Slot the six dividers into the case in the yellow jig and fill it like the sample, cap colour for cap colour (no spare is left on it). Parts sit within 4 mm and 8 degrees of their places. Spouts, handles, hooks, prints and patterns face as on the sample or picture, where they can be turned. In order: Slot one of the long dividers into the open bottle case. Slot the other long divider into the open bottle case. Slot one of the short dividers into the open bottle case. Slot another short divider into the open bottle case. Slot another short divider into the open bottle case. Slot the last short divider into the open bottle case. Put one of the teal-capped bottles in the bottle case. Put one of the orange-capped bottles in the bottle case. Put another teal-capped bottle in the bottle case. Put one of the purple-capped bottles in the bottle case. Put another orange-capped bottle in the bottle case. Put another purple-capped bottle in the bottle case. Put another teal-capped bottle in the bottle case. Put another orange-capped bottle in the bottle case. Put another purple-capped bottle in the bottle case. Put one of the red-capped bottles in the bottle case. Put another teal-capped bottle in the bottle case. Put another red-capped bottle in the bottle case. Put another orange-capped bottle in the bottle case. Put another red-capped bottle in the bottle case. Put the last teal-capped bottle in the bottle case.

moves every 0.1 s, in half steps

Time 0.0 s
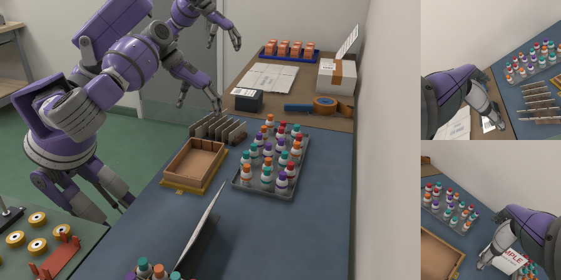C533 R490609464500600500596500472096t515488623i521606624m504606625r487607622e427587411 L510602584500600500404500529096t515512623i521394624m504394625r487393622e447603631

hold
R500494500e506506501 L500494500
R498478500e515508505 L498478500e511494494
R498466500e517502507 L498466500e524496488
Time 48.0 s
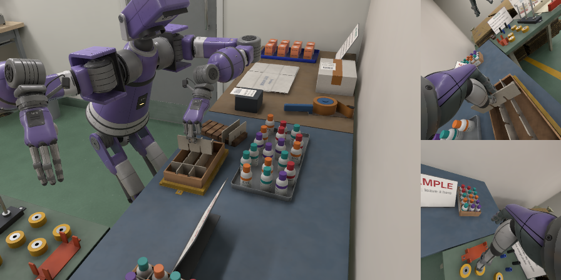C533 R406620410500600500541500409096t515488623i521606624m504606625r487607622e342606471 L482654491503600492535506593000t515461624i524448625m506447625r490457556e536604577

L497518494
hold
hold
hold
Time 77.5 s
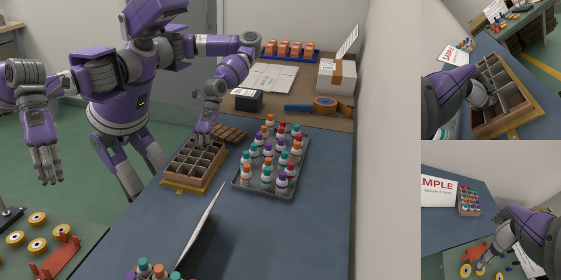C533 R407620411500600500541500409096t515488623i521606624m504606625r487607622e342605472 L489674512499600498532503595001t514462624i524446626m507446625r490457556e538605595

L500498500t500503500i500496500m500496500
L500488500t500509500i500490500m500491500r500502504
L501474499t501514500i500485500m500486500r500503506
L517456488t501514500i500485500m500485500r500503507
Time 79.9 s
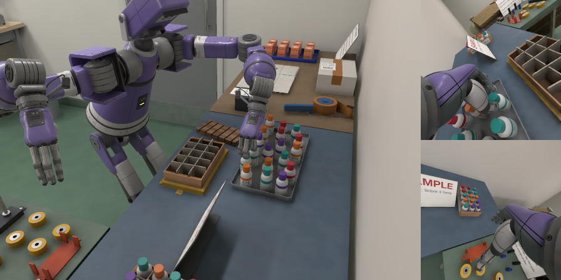C533 R407619411500600500541500409096t515488623i521606624m504606625r487607622e342606471 L528665488500600500535500594024t515474624i524435626m507433625r490460566e537603582

L500516500i500506500m500505500
Lt500496500i500506500m500505500
L500504500t500501500i500501499m500505500
Lt500498499i500503499m499501499
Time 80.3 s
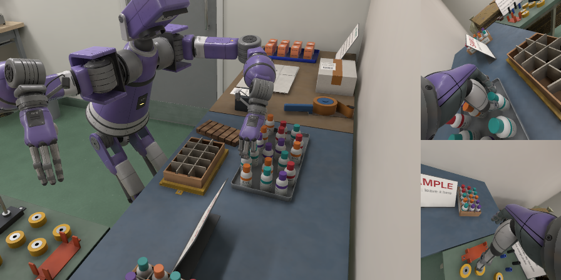C533 R407619411500600500541500409096t515488623i521606624m504606625r487607622e342606471 L528666488500600500535500594019t515472625i524440626m507438626r490460566e537605582

L500498500t500491498i499504499m499502499r500500499
L500486500t501485496i499506498m499503498r500500497
L497466500t501489498i499505499
L487440499i499506498m500505498r500500497e499464504
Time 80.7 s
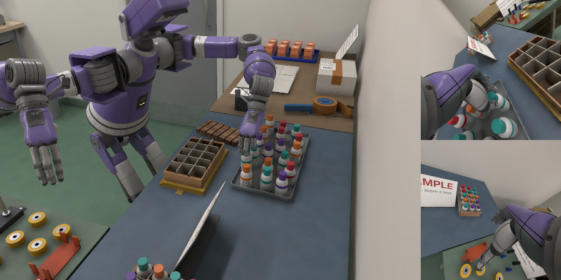C533 R407620411500600500541500409096t515488623i521606624m504606625r487607622e342606471 L528662488500600500535500594017t515470624i524440626m506437625r490460563e537603582

L470422496t501490498r500500497e496448501
L436430491e493448493
L409452487t501489497i499506498r500500497e490454482
L392472484m500506498r500499497e486456472
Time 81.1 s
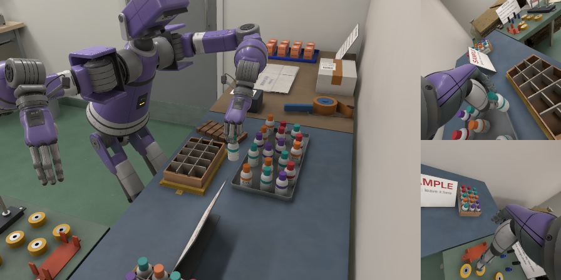C533 R407619411500600500541500409096t515488623i521606624m504606625r487607622e342605472 L513649486500600500535500594017t515470624i524441626m506437625r490460560e536593581

L388482483t501487497i499507498
L390492484t501486496i498508498m500507498r500499497
L388492483r500499498
L388490483i498508497m500507497e468460447
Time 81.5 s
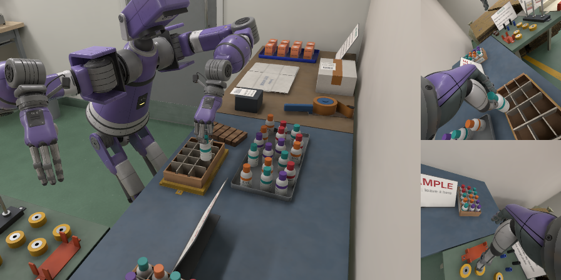C533 R407619411500600500541500409096t515488623i521606624m504606625r487607622e342605471 L489646482500600500535500594016t515470624i524441626m506438626r490458557e531585572

L387492484499500501500t502486496r500499499e461458442
L392498484
L402506486
L435514489
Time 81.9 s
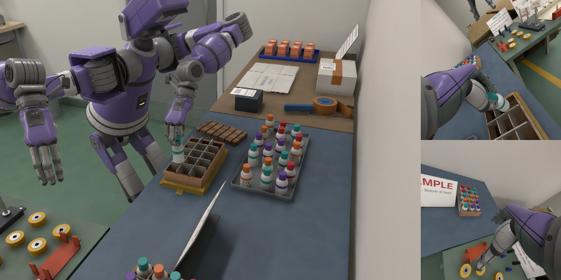C533 R406620411500600500541500409096t515488623i521606624m504606625r487607622e342605471 L470646479500600500535500594016t515470624i524441625m506438625r490457556e523578559

L467522496
L492518500
hold
hold
hold
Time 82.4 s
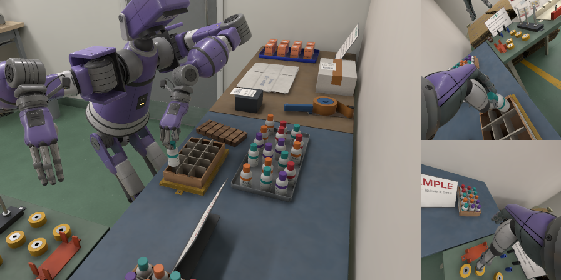C533 R407619411500600500541500409096t515488623i521606624m504606625r487607622e342605471 L466649479500600500535500594016t515470624i524441625m506438625r490457556e521579556

L496504499
L496510499
L496520499
L499528499
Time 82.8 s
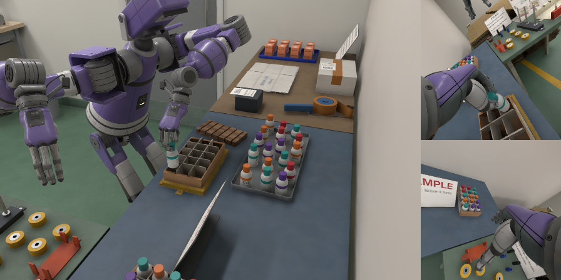C533 R407619411500600500541500409096t515488623i521606624m504606625r487607622e342605471 L465651479500600500535500594016t515470624i524441625m506438625r490457556e521580555

L500538500e501514493
L501544501
L499546501
L499544501
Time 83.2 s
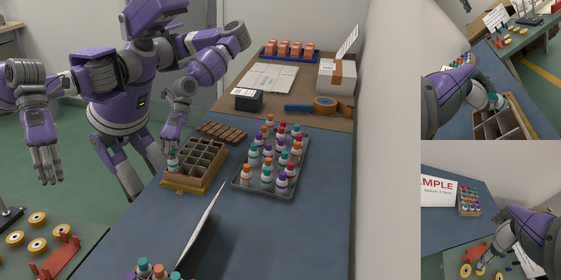C533 R407620411500600500541500409096t515488623i521606624m504606625r487607622e342606471 L465660479500600500535500594016t515470624i524441625m506438625r490457556e521585553

L500534500
L500522500
hold
L500502500
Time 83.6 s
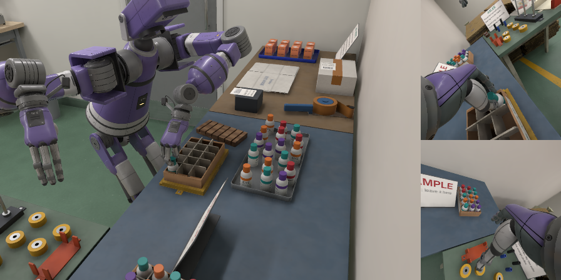C533 R407619411500600500541500409096t515488623i521606624m504606625r487607622e342606471 L465665479500600500535500594016t515470624i524441625m506438625r490457556e522589552

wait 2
L500502500t501493498i499504499m500503499
Lt500501500i500501500m500501500
Li500499500m500499500
Lt500501500i500498500m500498500
L500490500t500501500i500497500m500497500
L506474500t500502500i500497500m500497500
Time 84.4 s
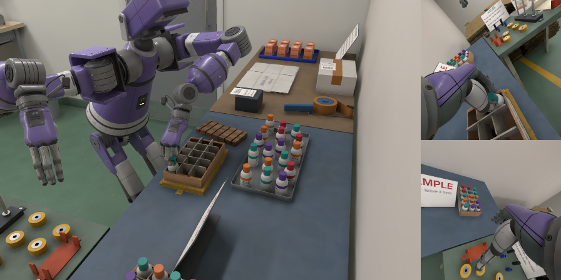C533 R407620411500600500541500409096t515488623i521606624m504606625r487607622e342606471 L465664479500600500535500594021t515473625i524438626m506435625r490457556e522589552

L527456495t500508500i500489500m500492500r500501504
L555452492500502500500t500507500i500489500r500501505
L583462486500506500500t500505500r500501506
L597480483501512501500t500501500m500498500r500501505
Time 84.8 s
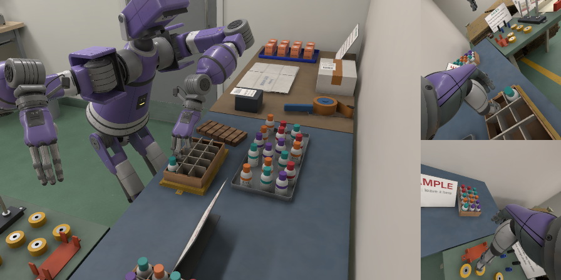C533 R406619411500600500541500409096t515488623i521606624m504606625r487607622e342606471 L478656477500600500538500593037t515480625i524427626m507428625r490459561e525584558

L607490482501516501500r500501505
L606494483500518500500e524546524
L606496483499518499500
L604496482499518499500
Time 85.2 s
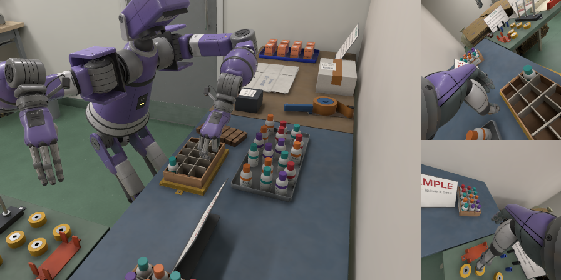C533 R406619411500600500541500409096t515488623i521606624m504606625r487607622e342606471 L500654473499600500549500587037t515479625i524427626m507427625r490460565e530594564

L607496482500516497500
L604498482500516497500
L600504483501512499500e487528473
L586514486500508500500e484522468
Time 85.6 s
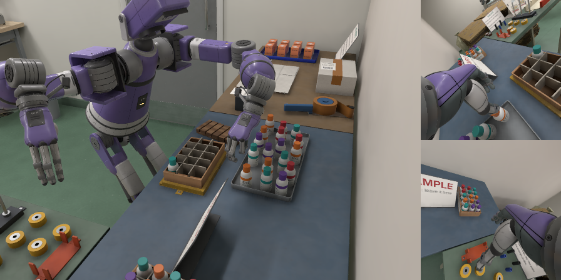C533 R407619411500600500541500409096t515488623i521606624m504606625r487607622e342606471 L522655470499600500557500582037t515479625i524427626m507427625r490460566e529603561

L558520489
L524526495
L506518500500500497500
hold
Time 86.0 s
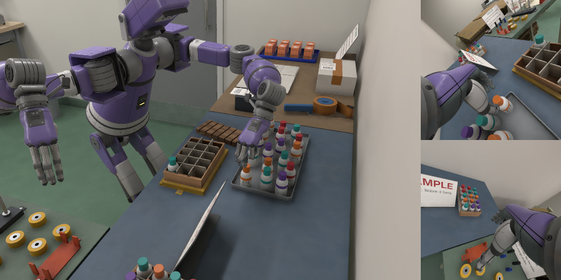C533 R407619411500600500541500409096t515488623i521606624m504606625r487607622e342605472 L527659469500600500558500581037t515479625i524427626m507427625r490460566e528606558

hold
hold
L500512500t500494500i500506500m500505500
L500522500
L500530500t500494500i500506500m500505500
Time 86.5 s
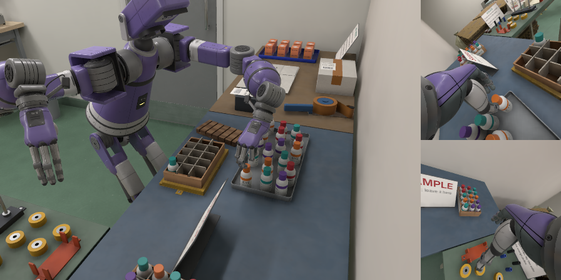C533 R407619411500600500541500409096t515488623i521606624m504606625r487607622e342605472 L527661469500600500558500581030t515475625i524431626m507431625r490460566e528608558

L500528500t500495500i500506500m500505500
L500522500t500495500i500506500m500505500
L500514500t500495500i500506500m500505500
L500508500t500495500i500507500m500506500
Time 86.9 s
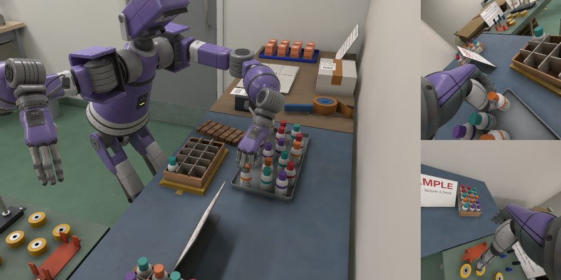C533 R407619411500600500541500409096t515488623i521606624m504606625r487607622e342605472 L527666469500600500558500581019t515471625i524437626m507436626r490460566e528610558

L500504500t500496499i499503499m500502499
Lt501491497i499504498m500503498r500500499
L500500500t502485495i498506497m499505497r500500497
L500486500t502485495m499506497
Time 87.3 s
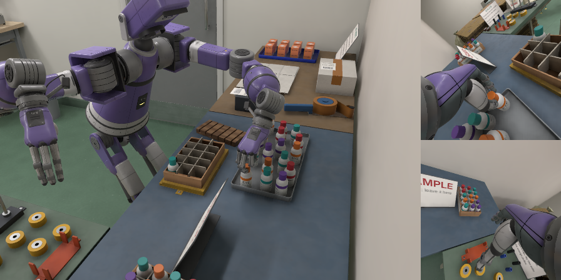C533 R407620411500600500541500409096t515488623i521606624m504606625r487607622e342605472 L527666469500600500558500581017t515469624i524438626m506437625r490459564e528611558

L497466500t501485496i498508498m500507498r500500497
L487438504t501486496r500500497e507460510
L469420512500502500500e512448520
L439428522500510500500r500500497e513454527
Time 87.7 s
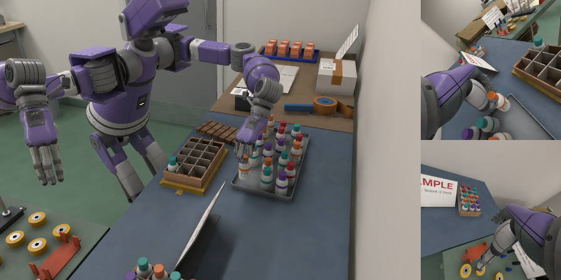C533 R407620411500600500541500409096t515488623i521606624m504606625r487607622e342606471 L524655470500600500559500581016t515469624i524438626m507437626r490459561e529604560

L414452531500522500500e510466524
L403472534500532500500i499508497m499507497r500499497
L401486535501538501500
L401492535501540501500
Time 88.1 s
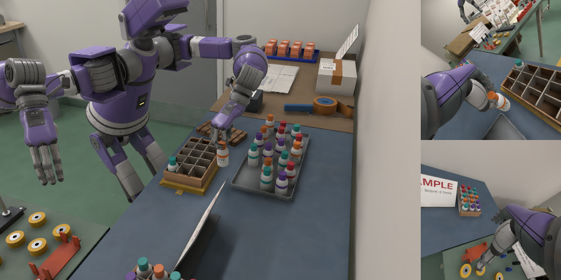C533 R407619411500600500541500409096t515488623i521606624m504606625r487607622e342605472 L505647477501600500574500567016t515469624i524439626m506437625r490459557e531599564

L399492535501540501500r500499499e496496490
L397492537501540501500e493490487
L397492537501540501500e490494482
L401496535500532500500e490496482
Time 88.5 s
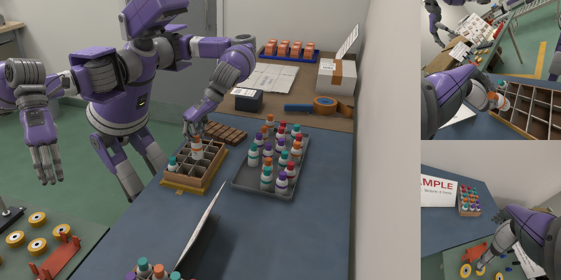C533 R407619411500600500541500409096t515488623i521606624m504606625r487607622e342605472 L483645484501600500590499543016t515469624i524439625m506437625r490458557e529598561

L410506532501522501500e491502483
L437516522500512503500e494504489
L469524512
L492518503
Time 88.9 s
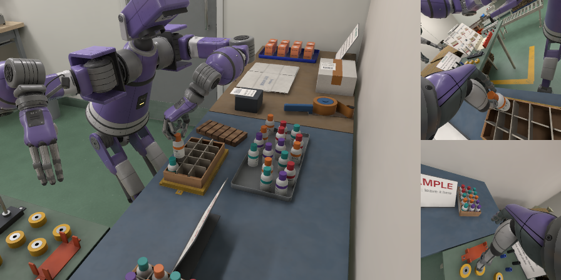C533 R406619411500600500541500409096t515488623i521606624m504606625r487607622e342605472 L470648489500600500594500533016t515469624i524439625m506437625r490458557e528598559

hold
hold
hold
L500504503497500500500
L500510506494500500500
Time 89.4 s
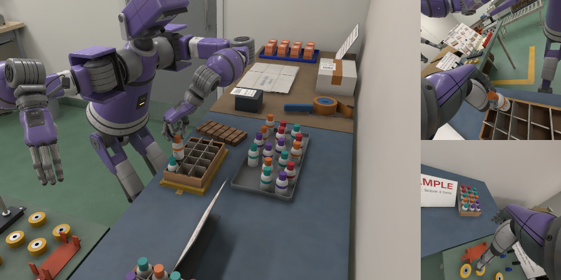C533 R407619411500600500541500409096t515488623i521606624m504606625r487607622e342605472 L469649489500600500594500533016t515469624i524439625m506437625r490458557e528599559

L501518504
L500526503
L500536500
L500542500
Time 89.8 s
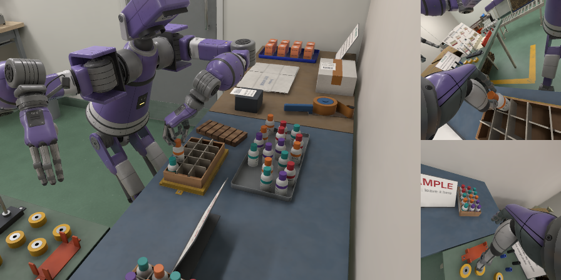C533 R407619411500600500541500409096t515488623i521606624m504606625r487607622e342605472 L469655490500600497594501533016t515469624i524439625m506437625r490458557e529602560

L500548500
L500542500e499518496
L499532501e500510500
L500522500
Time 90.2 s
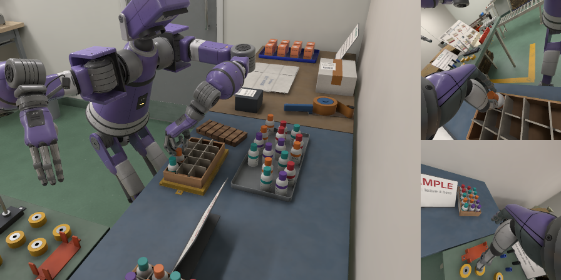C533 R407620411500600500541500409096t515488623i521606624m504606625r487607622e342606471 L469664490500600498594501533016t515469624i524439625m506437625r490458557e529607560

hold
L500504500
hold
Lt500486496r500499499
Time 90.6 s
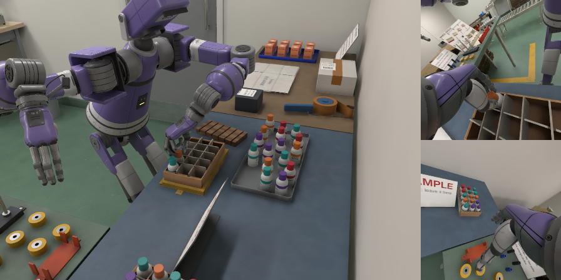C533 R407619411500600500541500409096t515488623i521606624m504606625r487607622e342605472 L469665490500600497594501533016t515469624i524439625m506437625r490458557e529607560

Lt500489497i499506498m500505498
L500502500t500496499i500502499m500502499r500500499
Lt501500500i500499500m500499500r500501501
Lt501501500i500498500m500499500
Lt501502500i500498500m500498500
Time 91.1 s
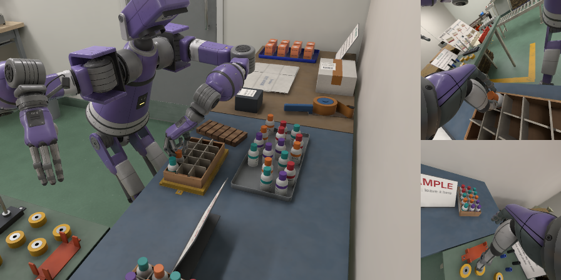C533 R407619411500600500541500409096t515488623i521606624m504606625r487607622e342605472 L469665490500600497594501533020t515471624i524437625m506436625r490458557e529607560

L500488500t500502500i500498500m500498500
L506472503t500506500i500494500m500494500r500500501
L531456505500498500500t500508500i500491500m500492500r500501505
L562452508500496500500m500494500r500502506
